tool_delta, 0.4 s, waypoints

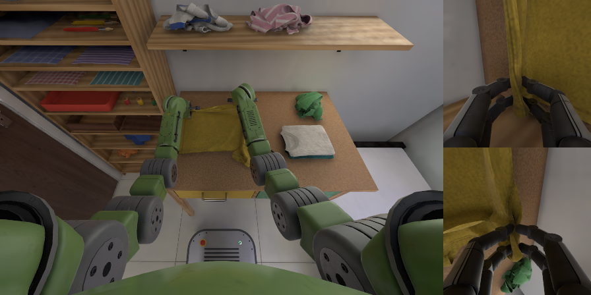R 148 609 678, 25 72 64, 0 -66 75, 0, tips 19 -10 145, 18 5 143, -18 7 144, -18 -8 145. L -198 667 682, 1 75 66, 0 66 -75, 0, tips 19 10 146, 18 -3 142, -18 -8 144, -18 7 144. Base. Head 0 57. Camera 1517, 0 84 54, 100 0 0

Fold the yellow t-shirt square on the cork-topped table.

R498462491507499499500t499523487i500473483m500471481r500530481 L500515493493500500500t500477487i500525484m500529482r500472483
